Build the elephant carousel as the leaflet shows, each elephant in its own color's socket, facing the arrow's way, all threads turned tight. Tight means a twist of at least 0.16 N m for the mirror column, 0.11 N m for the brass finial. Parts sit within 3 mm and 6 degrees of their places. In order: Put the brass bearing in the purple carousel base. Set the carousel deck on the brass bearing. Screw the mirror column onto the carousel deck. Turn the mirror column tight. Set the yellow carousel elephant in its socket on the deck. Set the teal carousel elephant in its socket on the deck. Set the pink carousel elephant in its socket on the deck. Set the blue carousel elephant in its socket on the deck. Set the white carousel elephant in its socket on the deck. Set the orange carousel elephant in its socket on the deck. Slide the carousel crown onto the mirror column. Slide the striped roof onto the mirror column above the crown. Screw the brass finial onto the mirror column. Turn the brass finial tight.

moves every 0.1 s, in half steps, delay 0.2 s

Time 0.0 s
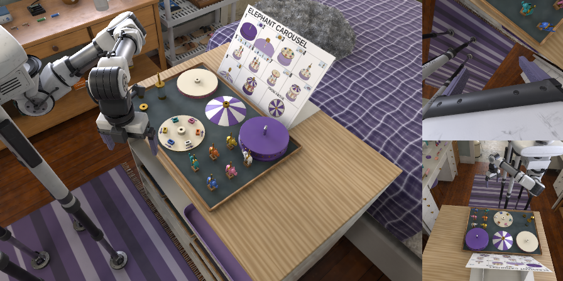C553 R446663363502600501599498484110e435628449

hold
R500496500
R500482500e500482500
R500466500e500464500
R500452500e500454500
R500446500e499452499
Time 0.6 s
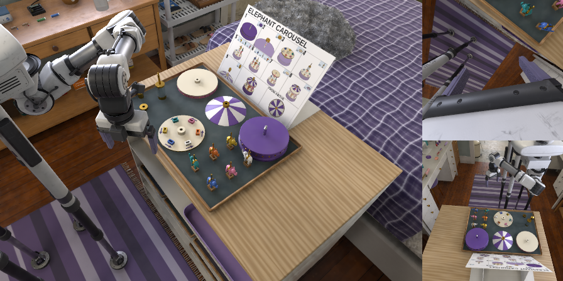C553 R446660363502600501599498484110e435627449

R500448500e499454499
R500458500e500458500
R500460500e500460500
R500462500e500460500
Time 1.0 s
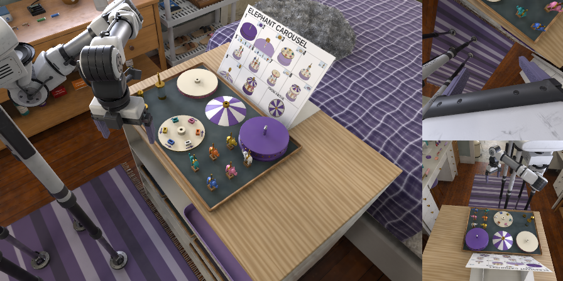C553 R446649363502600501599498484110e435617449

R500460500e500460500
R500468500e501464501
R500482500e503474503
hold
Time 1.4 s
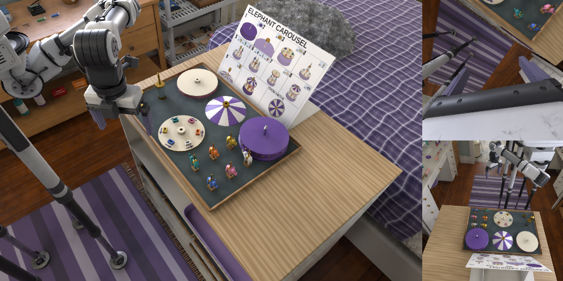C553 R446641363502600501599498484110e435608449

hold
hold
hold
hold
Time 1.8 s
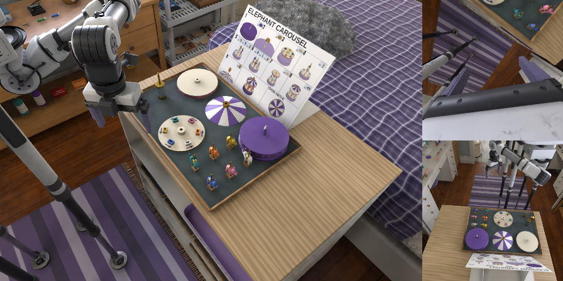C553 R446640363502600501599498484110e435605449

B500498499
B499494496
B497488491
B495482487
B494476484
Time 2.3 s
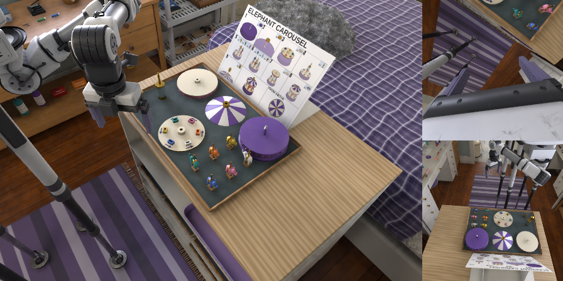C553 R447640362502600501599498483110e436605448

B493471481
B492467477
B491464475
B490462473
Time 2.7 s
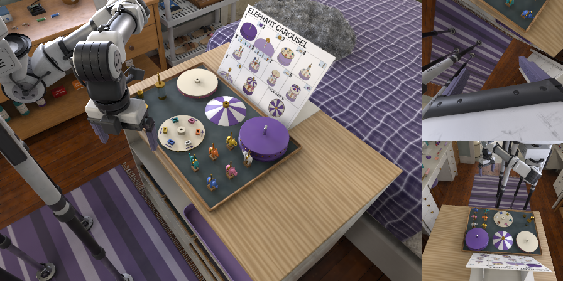C553 R451640348502600501598498479110e445605435

B490460472
B489458470
B489457470
B489458471
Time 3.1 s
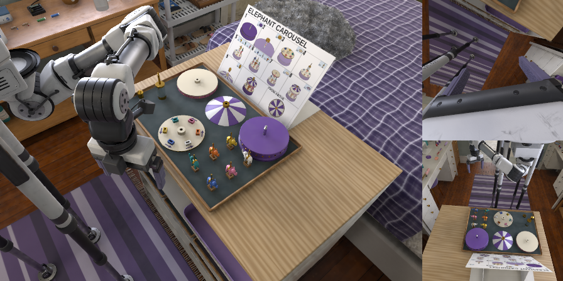C553 R458640324502600501596498471110e459605411

B490459472
B490461473
B491464475
B492468477
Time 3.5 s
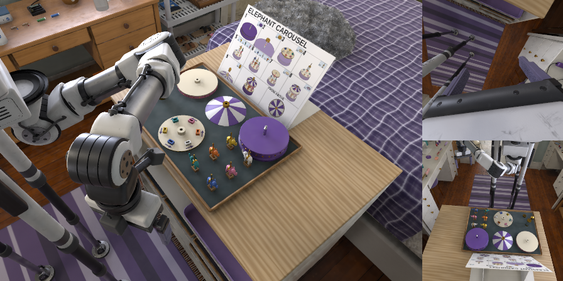C553 R464640296502600501593498463110e472605383

B493472480
B494477483
B496482487
B497488491
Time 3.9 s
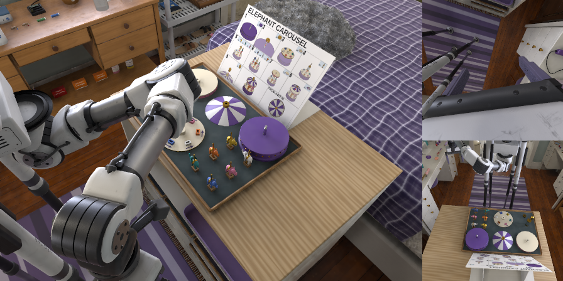C553 R466640274502600501590498456110e480605360

B499493496
hold
hold
hold
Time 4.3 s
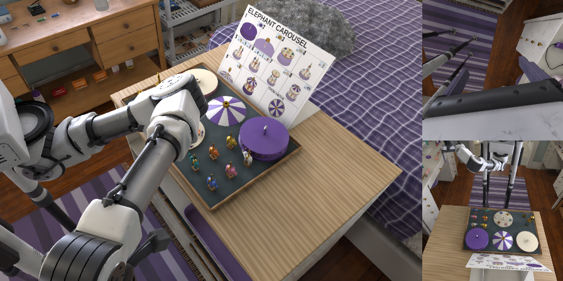C553 R467640265502600501589498454110e483605351

hold
hold
hold
hold
R503502500
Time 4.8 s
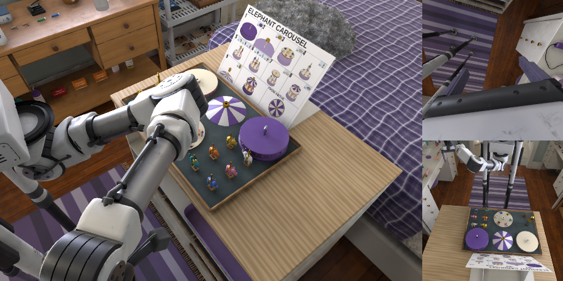C553 R467640265502600501589498454110e483605351

R514506499496494496500
R535514497488486489500e498500526
R561522496479480481500e495500544
R586526497473476473500e493502561
R608526503466472466500e488504576
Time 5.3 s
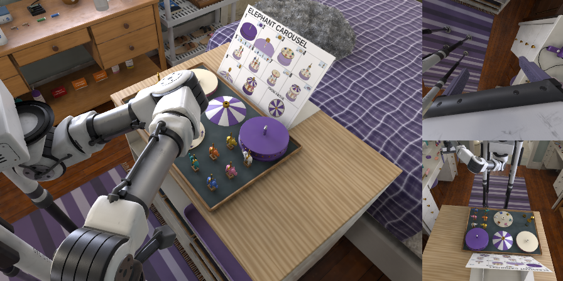C553 R472642265508600495591491460110e483605353

R619522511460472461500e480504590
R623512523457476458500e472506599
R616502533457482455500e465508601
R601492538457490455500e457508601
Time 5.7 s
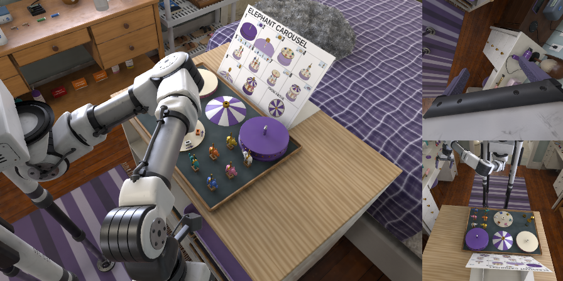C553 R495647266535590475591461485110e481606368

R578486542461498457500e451506599
R553484543467504462500e448506590
R530484538473508467500e448506577
R513488533478510474500e452506565
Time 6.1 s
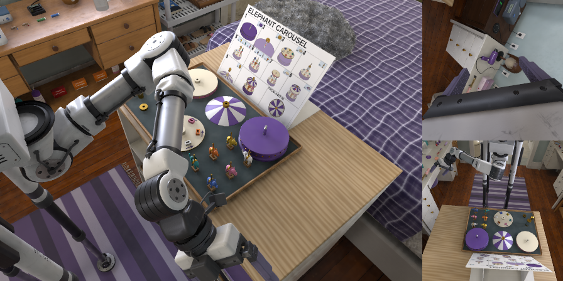C553 R515645274561564454574433505110e472607389

R500492527483512480500e457504550
R494496519489510485500e468504535
R495498512494506492500e480502522
Re492502509
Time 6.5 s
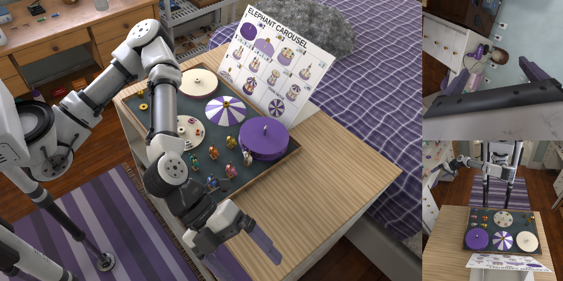C553 R517643281567545441562422511110e462608403

R500500500500502500500
hold
hold
hold
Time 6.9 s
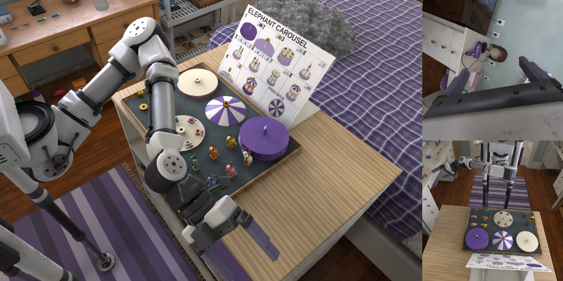C553 R517643282567543439560421511110e459609406

R501498501
R506494505497500497500
R512486514495500493500e489502512
R518480522494500489500e478496518
R524472530491500486500e470496524
R526466540491500483500e463502531
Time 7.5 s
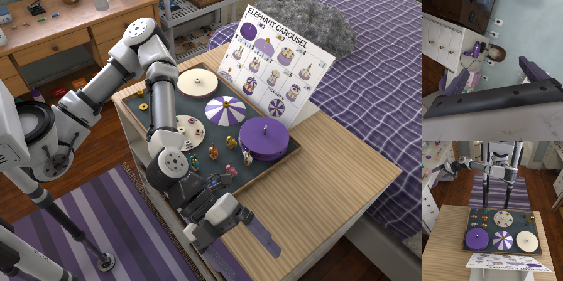C553 R518641283568540438559420512110e458609407

R526462548491502481500e455502535
R522462556490504478500e445502539
R519462566493506475500e437502543
R512466573499508475500e428502543
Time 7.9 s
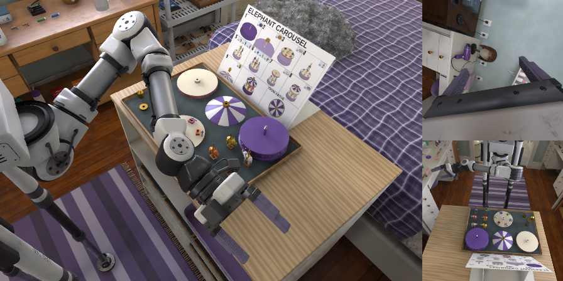C553 R523635291571528436549414517110e450609413

R504474582504508474500e421504542
R496486588510510477500e413504539
R485502594515510481500e405504536
R478520602522510485500e399504530
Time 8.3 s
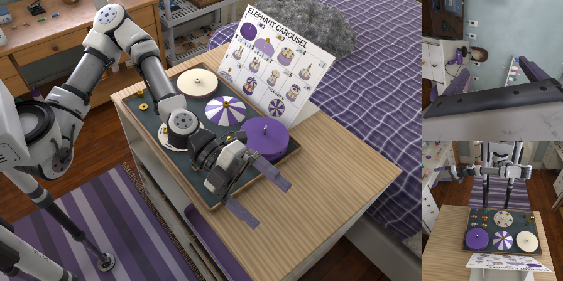C553 R526628306572514432533407516110e435608422

R468536609531510490500e392502523
R462554619537508495500
R455574630543502504500e386498507
R447586641546498512500e385498498
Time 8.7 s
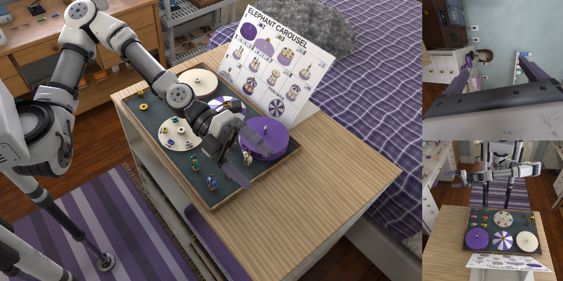C553 R521631328568517429523403498110e413609429

R438596654549494520500e388498490
R427602666551488525500e390498481
R416602675551482530500e394496474
R404596680550476534500e399496468
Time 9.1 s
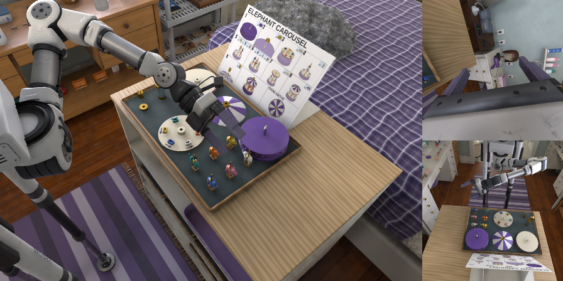C553 R510649358566544439530410467110e389610429

R391586682550470537500e405494462
R378574678546468539500e412494457
R369560670543466539500e420494454
R363546656541464538500e428494454
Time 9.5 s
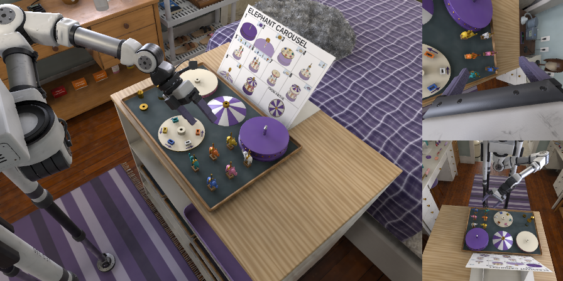C553 R490669396559576472556437447110e366610423

R362532639536462535500e438494455
R368522621531464531500e447494457
R377512602528468528500e457494461
R391504582525472526500e466494466
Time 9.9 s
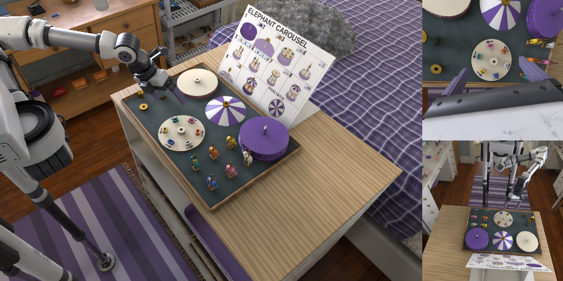C553 R461679430539592510582470452110e350610413

R408500562519476520500e472496472
R428498543515480516500e479496478
R452496529512486511500e487496485
R475498515
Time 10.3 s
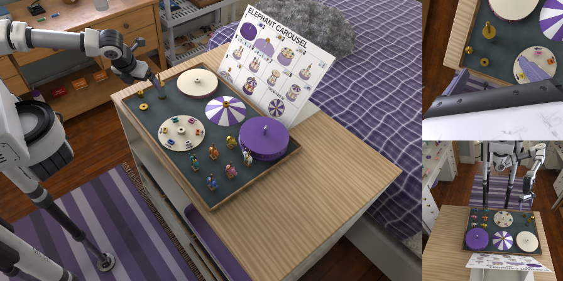C553 R437681449518593532594493468110e341610405

hold
R500500500
hold
hold
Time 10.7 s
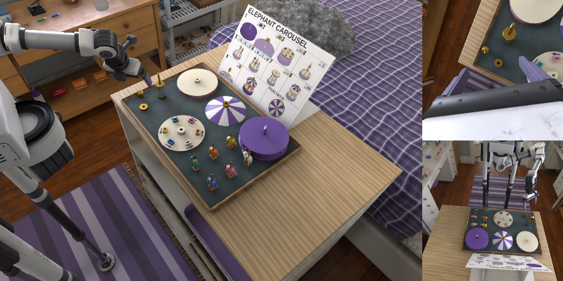C553 R430681453511592538596499474110e339610403

R503512500500500500460e501524511
R506530500500500500460e495550520
R510556498499500501460e501556528
R511576497
R511584497501502501460
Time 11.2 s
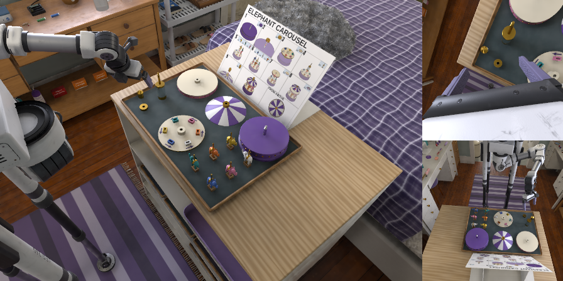C553 R431683453511592538596500473110e338615405

R510580498501502501465
R507560498500502500500
R501538499
R499518499
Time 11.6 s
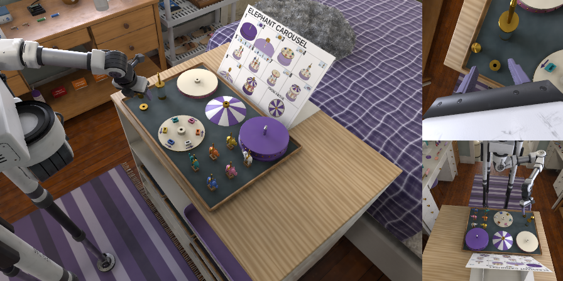C553 R433700452510592538596501473059e341624411

hold
hold
hold
R501506501
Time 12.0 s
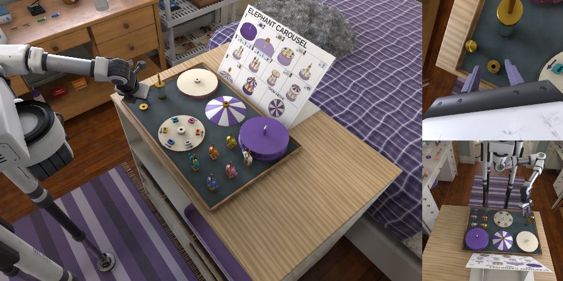C553 R433705452511592538596500472052e341628412

R501512501
R500522500
R499528501
R500526500
R500518500
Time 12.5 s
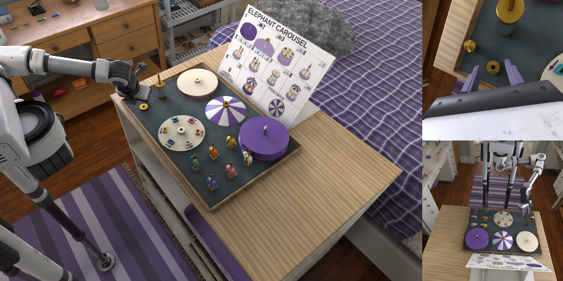C553 R433708452511592538596500472052e341629412

R500508500
hold
hold
R500500500500500500460
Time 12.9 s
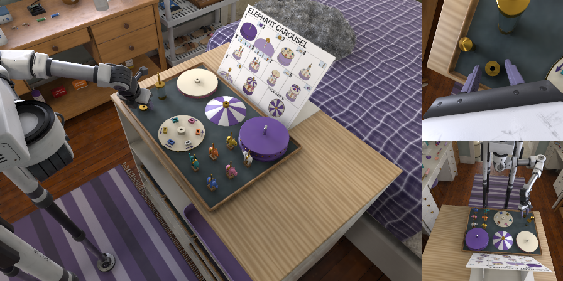C553 R433712452511592538596500472052e342632413

R500500500500500500460
R500500500500500500460
hold
R500500500500500500461
hold
R501492499
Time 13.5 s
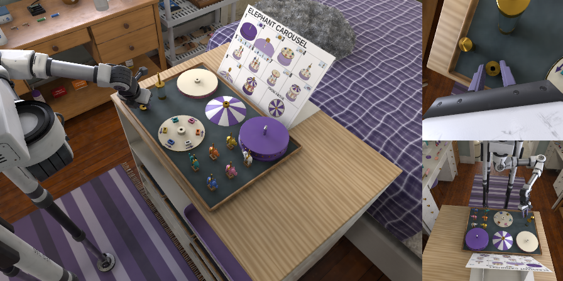C553 R433712452511592538596500472031e342632413

R504476498
R524464492500502500500
R558460477500504500500
R588466469500508500500
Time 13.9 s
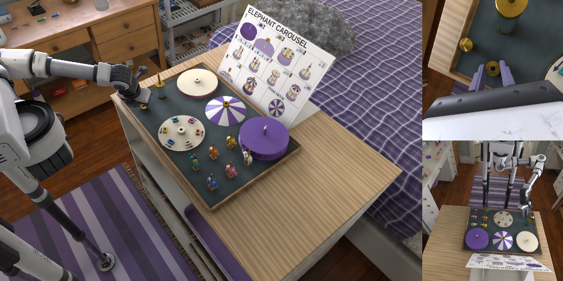C553 R433710452511592538596500472031e342631413

R600474464500512500500
R604478463500516500500
R606478461500518500500
R606478461501518499500
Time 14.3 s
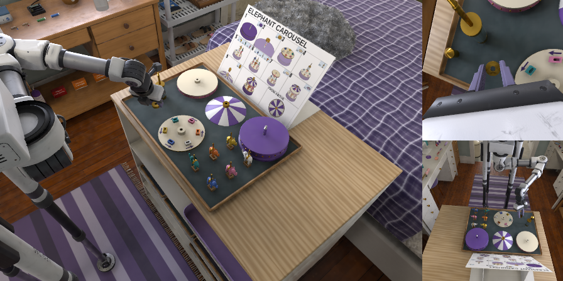C553 R450703446513592537594500467031e354628421

R606478461500518500500
R606478461500518500500
R604478463500518500500
R604480463499518499500
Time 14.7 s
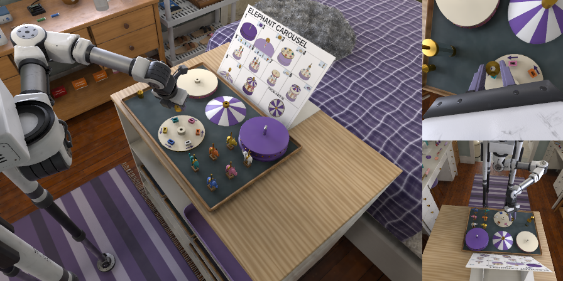C553 R472698438517592535589501455031e374627430

R606478461500518497500
R606478461501516499500
R606478461500516500500
R604480460500518500500
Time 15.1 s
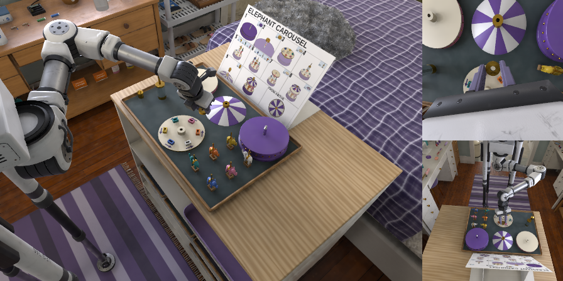C553 R495693430522592532582500443031e395626434

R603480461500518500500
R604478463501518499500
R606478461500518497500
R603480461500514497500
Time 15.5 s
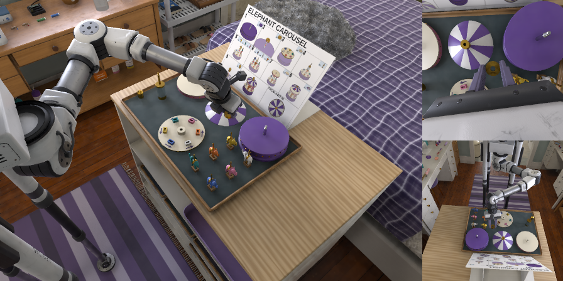C553 R517689421525592530575501433031e417626433

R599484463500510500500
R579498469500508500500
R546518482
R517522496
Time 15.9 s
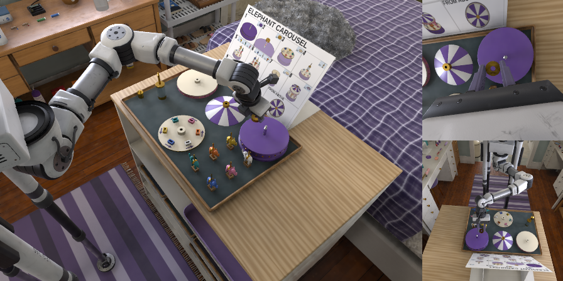C553 R539685413528592526567500426031e437626427

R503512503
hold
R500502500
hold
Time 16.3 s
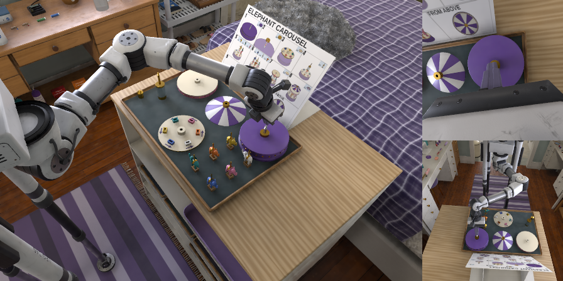C553 R545688411529592526566500425000e443628425

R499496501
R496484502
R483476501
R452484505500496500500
